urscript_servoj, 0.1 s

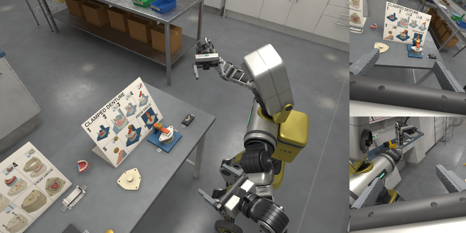R joints 65 33 -24 101 -39 86 -34, 334 -81 419, -45 88 -15, 89 46 -2, 110. L joints 136 131 -58 127 -45 94 -2, 179 385 388, 83 -42 -37, -42 -90 10, 110. Torso joints 422. Base. Camera 178 719 1087, 25 -59 -77, -93 -38 -1
servoj([1.1418, 0.5802, -0.4103, 1.7603, -0.6821, 1.5074, -0.5996]) # right
rq_move(0) # right
servoj([2.3661, 2.2826, -1.0207, 2.2234, -0.7848, 1.6342, -0.0315]) # left
rq_move(0) # left
set_torso([0.422])
set_base([0.000, 0.000, 0.0000])

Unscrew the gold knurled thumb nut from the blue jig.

servoj([1.1414, 0.5816, -0.4094, 1.7612, -0.6820, 1.5068, -0.5992]) # right
servoj([2.3657, 2.2813, -1.0203, 2.2239, -0.7848, 1.6337, -0.0302]) # left
set_base([0.000, 0.000, 0.1018])
